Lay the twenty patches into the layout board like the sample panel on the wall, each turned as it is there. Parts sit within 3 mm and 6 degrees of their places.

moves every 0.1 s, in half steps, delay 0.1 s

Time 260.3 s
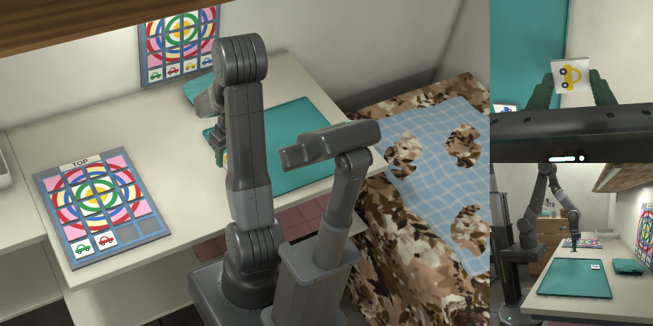C547 R513852573500600500421501439050e514717520

R428500433499566502500
R428500433499566502500
R428498433500566500500
R428498433500564500500
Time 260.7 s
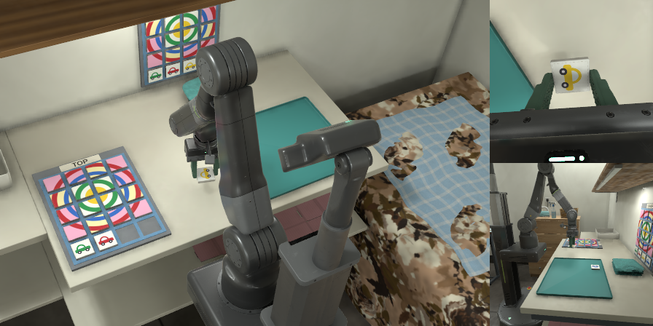C547 R497853558500600500401500483050e508715511

R429500436499564502500
R429500436499566502500
R427498435499566502500
R428498433499566502500
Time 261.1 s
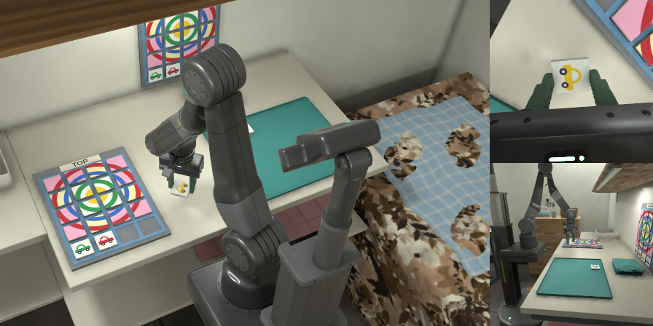C547 R482853544500600501405500530050e502714503

R429500434499564502500
R429502436500560500500
R427506435500554500500
R427510435499546502500
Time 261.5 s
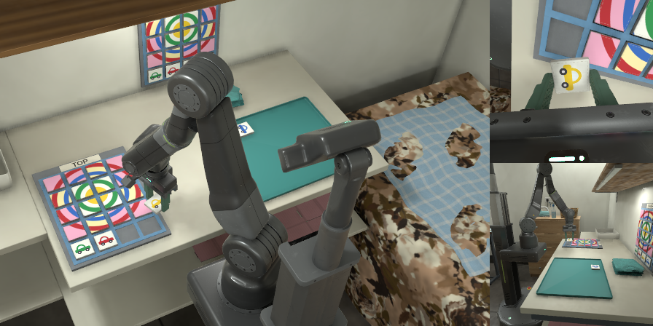C547 R468853532500600501425500566050e495714495

R434518443499534502500
R445530452499524502500
R461534466499516502500
R480530482
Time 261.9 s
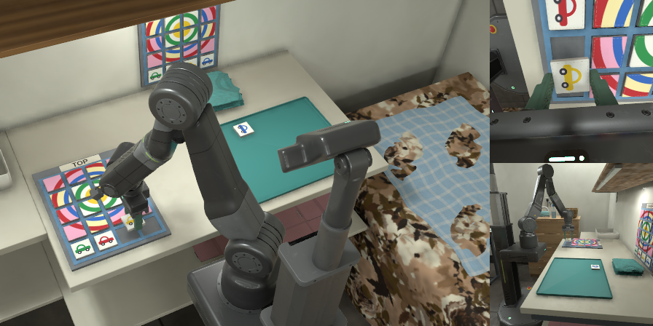C547 R452857518501600501450500586050e486717489

R494520495
hold
R502500501
hold
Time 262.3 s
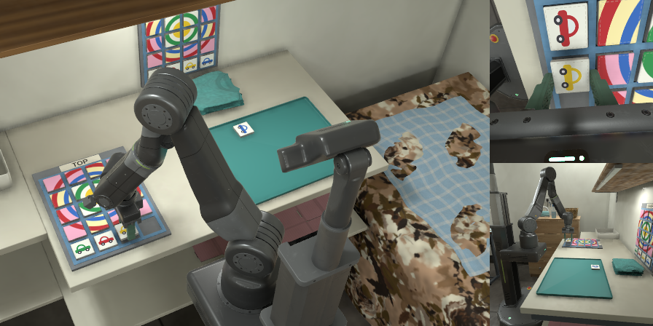C547 R449862515500600501452500588050e480720489

hold
hold
hold
R504500502
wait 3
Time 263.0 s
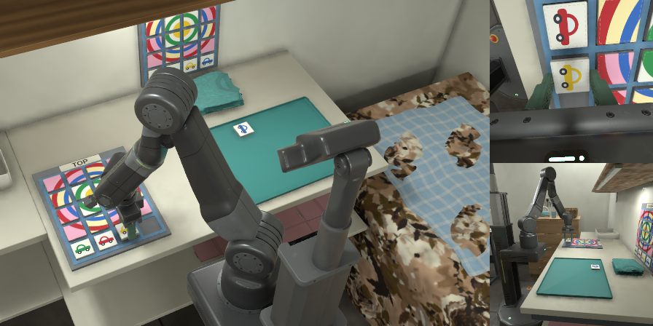C547 R450862516500600500452500588050e480720490

R502506501
R502512501
R502514501
R503512499
R503510499
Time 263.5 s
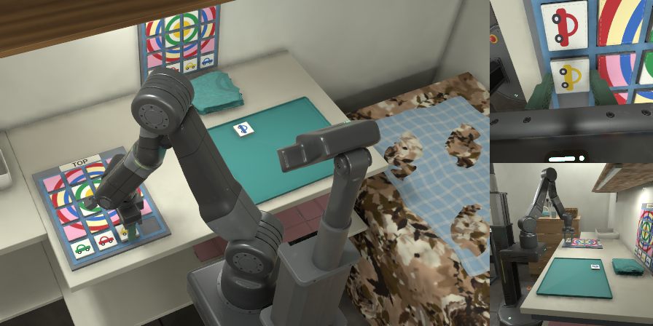C547 R450864516500600500452500588050e478721490

R502508501
hold
hold
R503500499500502500503
hold
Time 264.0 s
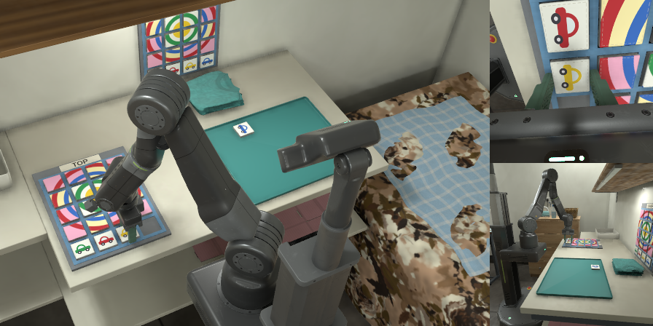C547 R450865516500600500452500588050e477722491

R502500501500500500500
hold
hold
hold
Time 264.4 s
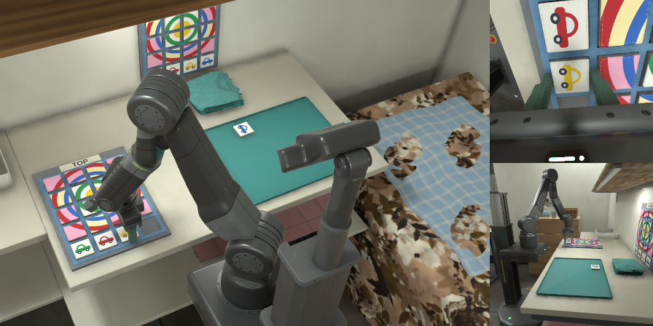C547 R450866516500600500453500588053e477722491

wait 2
R503482499
R505464503
R517448521
R532442544
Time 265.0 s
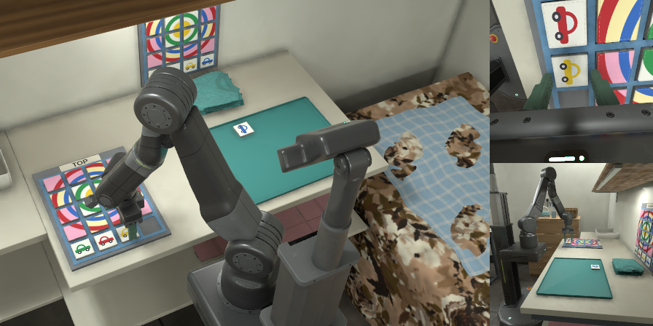C547 R450861517500600500453500588053e480720490

R549452565
R560470579
R564486585
R565494588500498500500
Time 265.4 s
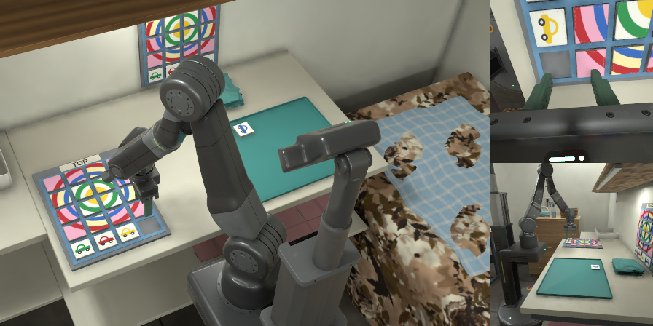C547 R461852531500600500453500588053e493715494

R566498586
R566500586
R565502588
R565502588501498498500
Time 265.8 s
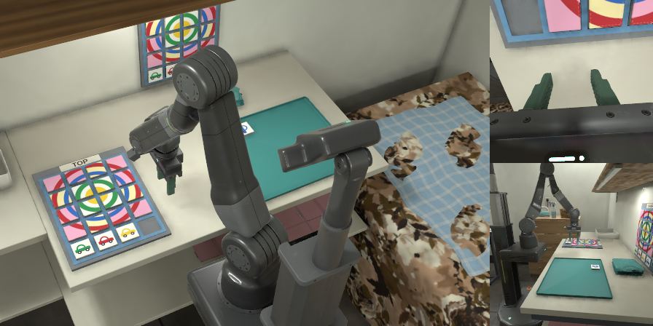C547 R474851550499600500452500588053e498715504

R565500588
R564500585
R564500585
R564502585
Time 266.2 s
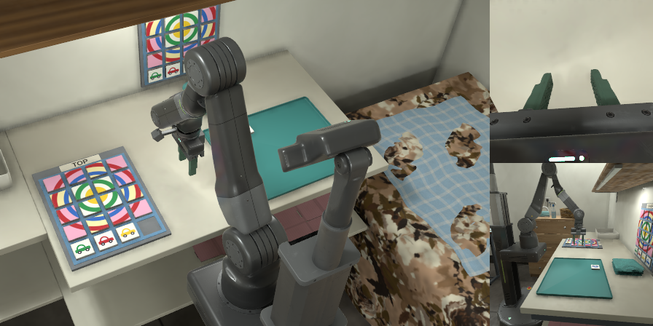C547 R488851568500600500451500587053e503717515

R566500586503498499500
R564500585
R564498585
R564500585
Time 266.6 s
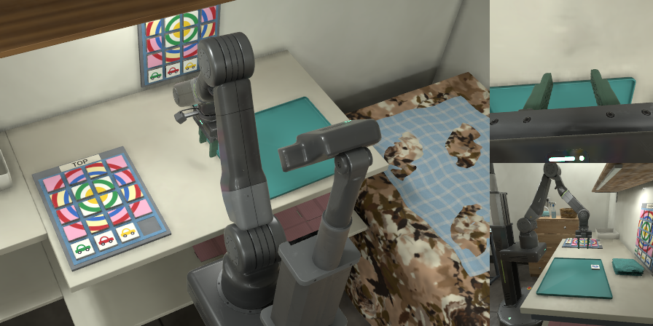C547 R502852587500600500451500587053e508721526

R564500585500498500500
R562502584
R563506582
R561510582
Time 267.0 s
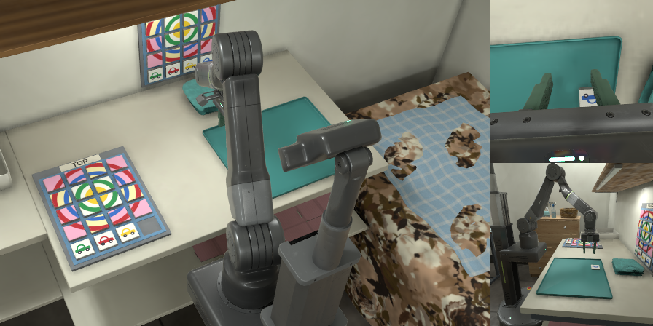C547 R515852605499600500450500586053e514728538

R556522575
R545532559
R528534535
R512528517
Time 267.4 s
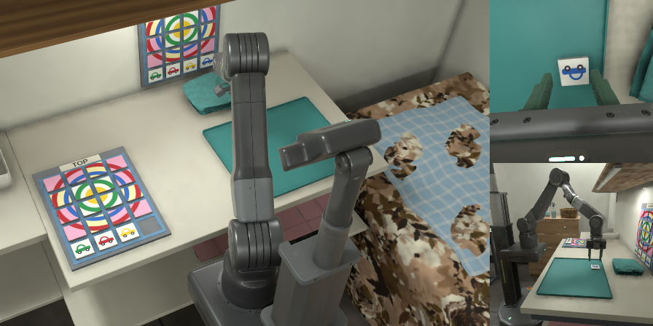C547 R526858620500600500450500586053e520737550

R503514504
hold
R499498497
hold
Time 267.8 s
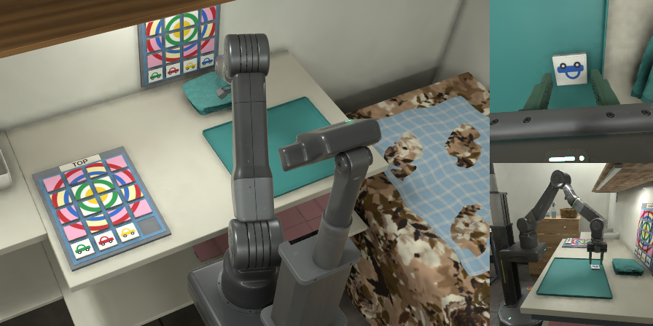C547 R527861621500600500450500586053e520740553

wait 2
R497498496
hold
R497498496
hold
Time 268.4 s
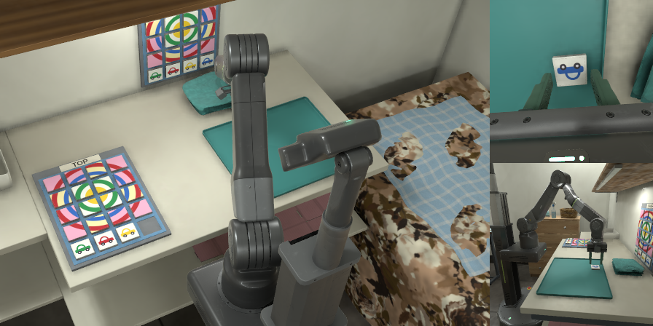C547 R527861621500600500450500586053e520740553

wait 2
R502506496500500500505
R502514496
R501520498
R501520498
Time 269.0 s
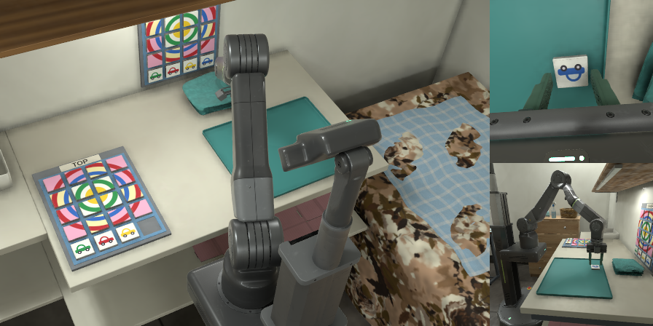C547 R527862621500600500450500586053e520740553

R499516497
R499512497
hold
hold
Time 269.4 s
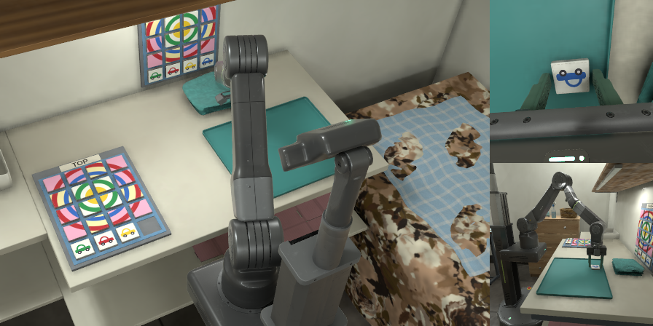C547 R527866621500600500450500586058e520742555

hold
R499498497500500500497
hold
hold
R501498498
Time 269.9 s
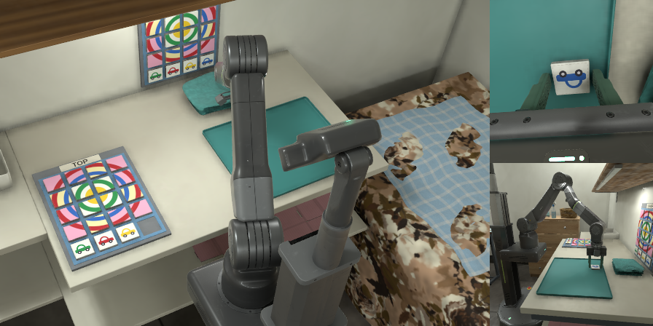C547 R527867621500600500450500586056e520743555

R501498498500500500497
hold
R499498497500500500497
hold
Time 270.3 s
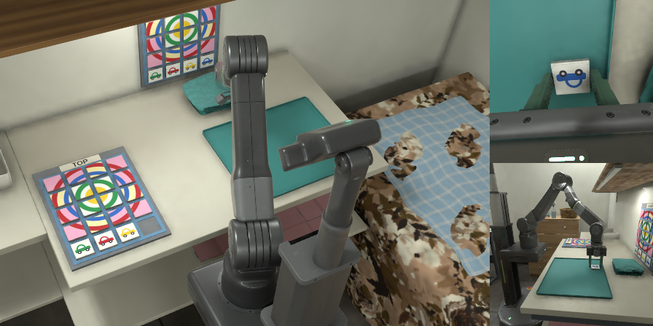C547 R527867621500600500450500586050e520743555

R499498497501500498497
hold
R499490497
R499474497
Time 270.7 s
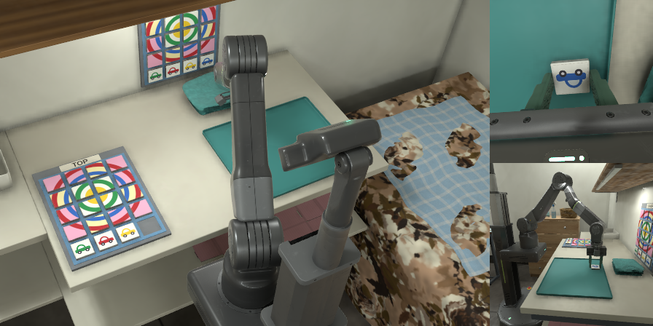C547 R527866621500600500450500586050e520743555

R491456487500496500500
R479442466500492500500
R463444443500486500500
R452460424500478500500
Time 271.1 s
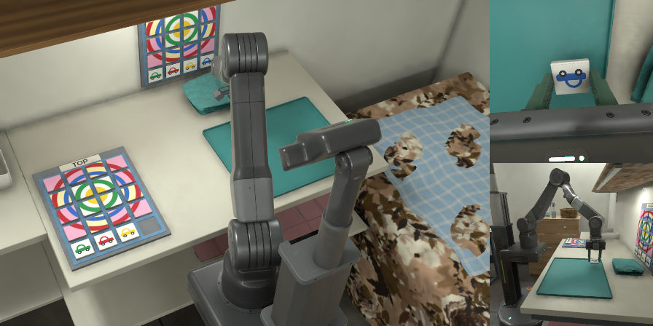C547 R524857616500600500446500584050e519737550

R445478415500470500500
R443488409500462500500
R441494408499456502500
R443498409499454502500
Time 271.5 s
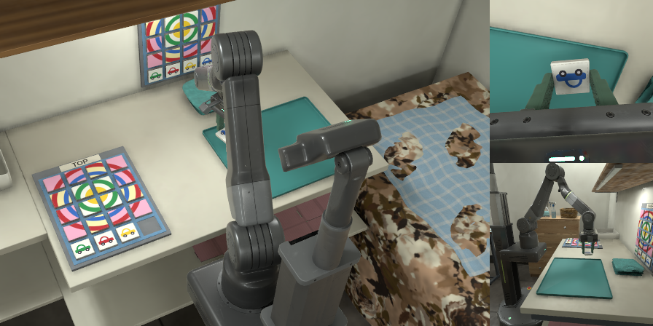C547 R512853598500600500427500569050e514727537

R443498409500456500500
R443498409500456500500
R442498411500456500500
R442500411497456501500
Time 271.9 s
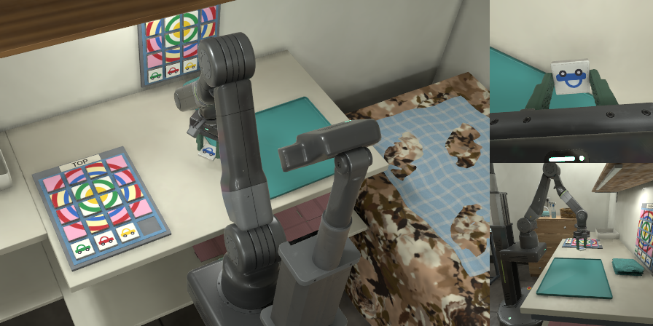C547 R500852579500600501409500541050e509721525

R443498409497454501500
R443498409499454502500
R443498409500456500500
R442500411500456500500
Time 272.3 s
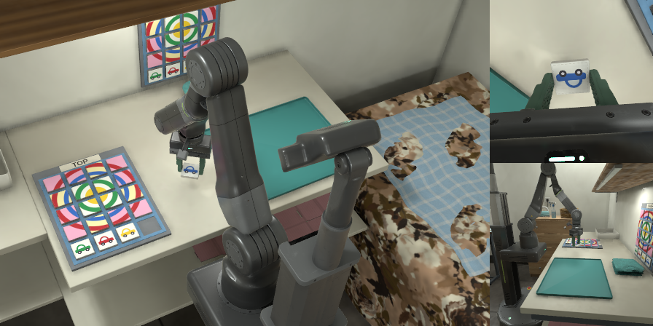C547 R487852560500600500400500508050e504717513

R442500411499456502500
R444500412499456502500
R444502412498456499500
R442508411498460499500
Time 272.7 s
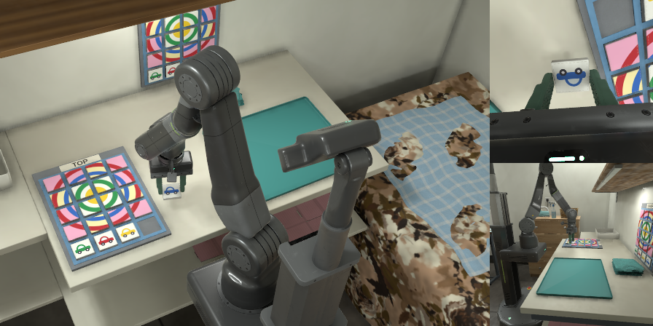C547 R475853541500600501403500475050e499714502

R446518417499468502500
R456530429499476502500
R468534450499484502500
R481532474
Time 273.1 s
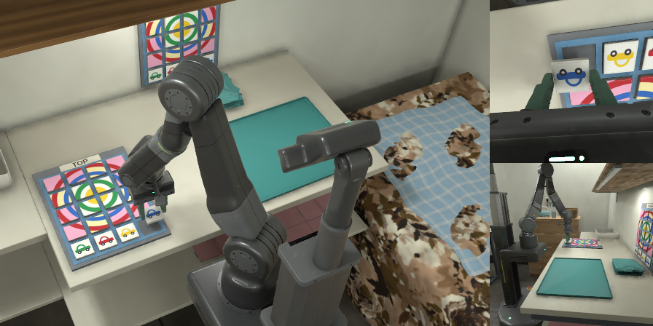C547 R465857525500600501411501454050e492715494

R493524490
hold
hold
R500498500
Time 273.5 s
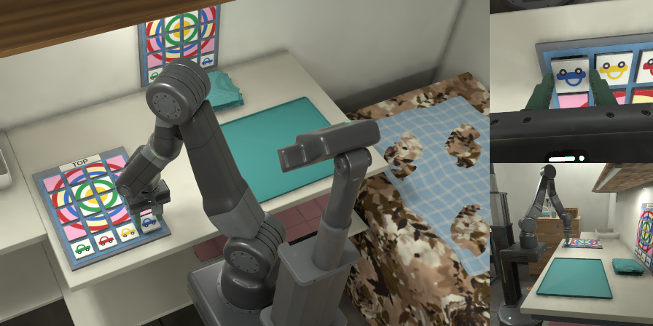C547 R463862523500600500412500453050e486718495

hold
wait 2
R504500502
hold
hold
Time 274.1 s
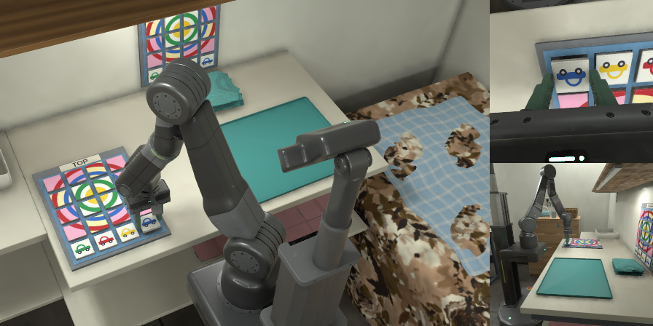C547 R463862523500600500412500453050e486718495

hold
R503504499
R503508499
R502510501
R502510501
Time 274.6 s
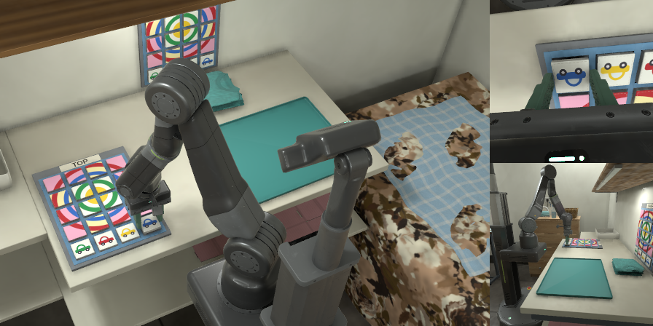C547 R463863523500600500412500453050e485718495

R502510501
R501506498
hold
hold
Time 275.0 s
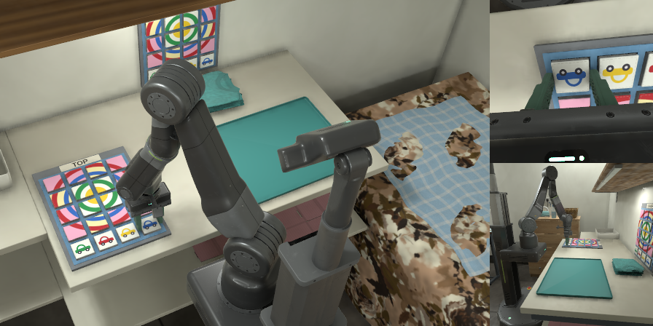C547 R463864523500600500412500453050e483719496

R502500501
hold
R502500501500498500503
hold
R500500500500500500500
hold
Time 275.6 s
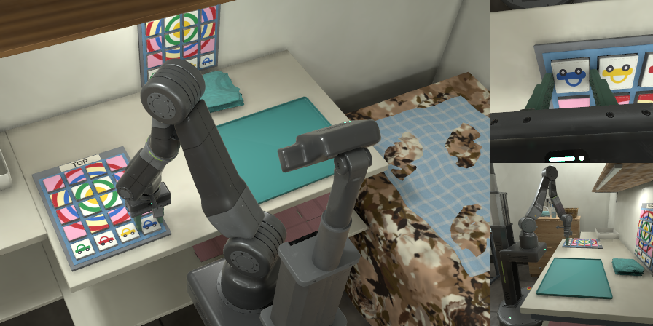C547 R463864523500600500412500452053e483719496

hold
R503500499
hold
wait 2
R502486501
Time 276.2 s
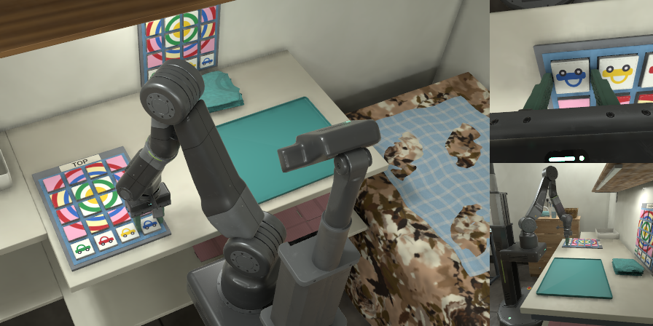C547 R463865523500600500412500453053e483720496

R502474501
R503468499
R501470498
R501482498
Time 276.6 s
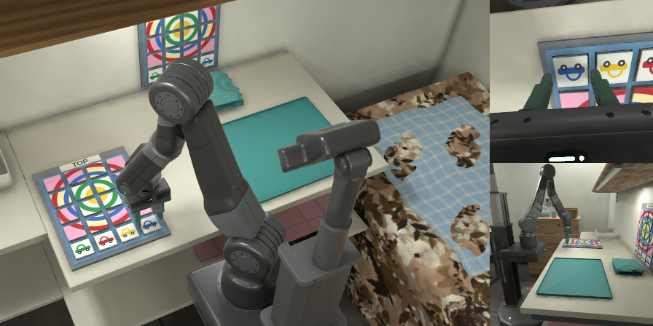C547 R463860523500600500412500453053e487717494

hold
R502500501
hold
R502496501500500500540
R500484500500500500540
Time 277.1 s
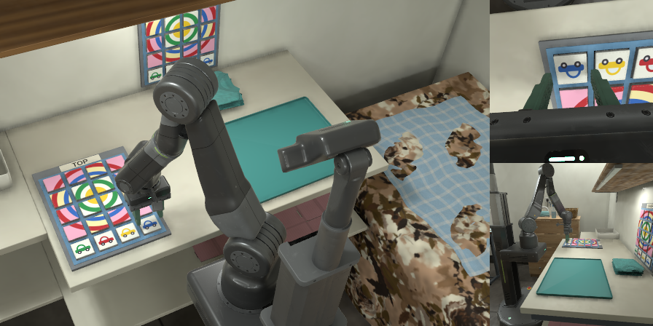C547 R463858523500600500412500453053e490716493

R496464498500500500540
R486438496500500500540
R475416493500500500540
R463406489500500500531
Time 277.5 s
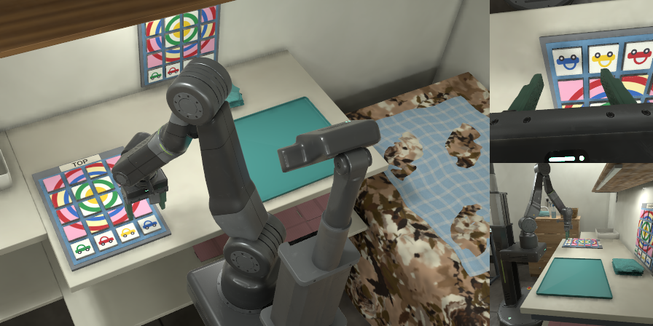C547 R462851523500600500412500453080e496713490

R453404487
R445408485
R442410486
R441410485
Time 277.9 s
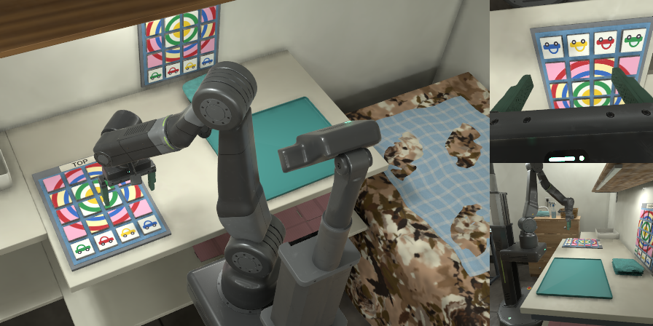C547 R450828520500600500412500453110e508709483

R441412485
R444420487
R452430489
R465448490
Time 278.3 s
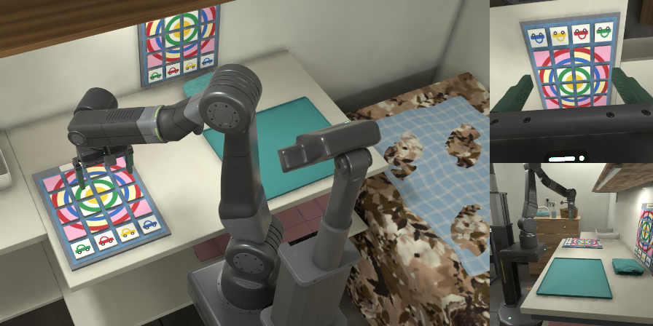C547 R438810517500600500412500453110e511708480

R478466494
R492484498
hold
hold
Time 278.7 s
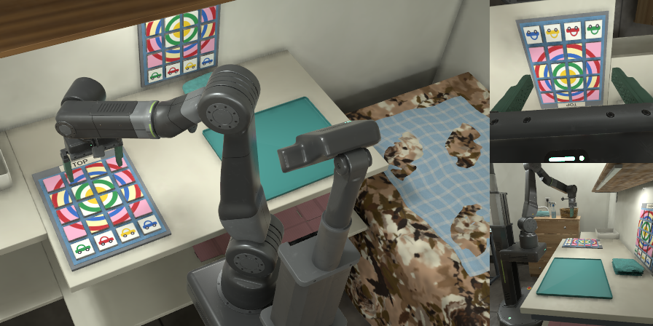C547 R434804515500600500412500453110e511708480

hold
hold
hold
hold
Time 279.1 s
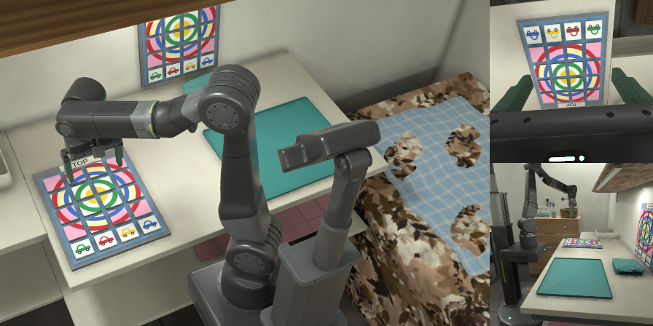C547 R434804515500600500412500453110e511708480

hold
hold
hold
hold
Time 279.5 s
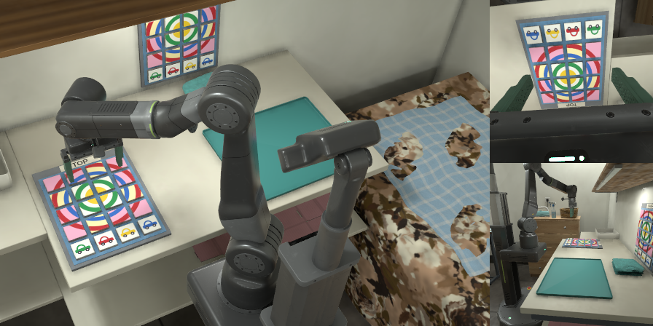C547 R434804516500600500412500453110e511708480

done
